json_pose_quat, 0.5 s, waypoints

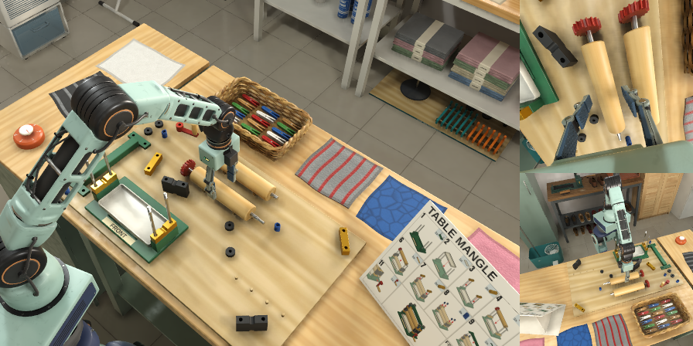R 511 -234 85, 0 -1 -100, 95 -32 0, 68. Base. Camera -270 -619 1253, 58 20 -79, 37 -93 3
{"arm": {"position": [0.511, -0.234, 0.085], "rotation": [0.005, 0.813, 0.583, -0.004], "gripper": 0.068}, "base": [0.000, 0.000, 0.000]}

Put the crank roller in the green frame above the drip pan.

{"arm": {"position": [0.512, -0.233, 0.052], "rotation": [0.010, 0.812, 0.583, -0.004], "gripper": 0.069}}
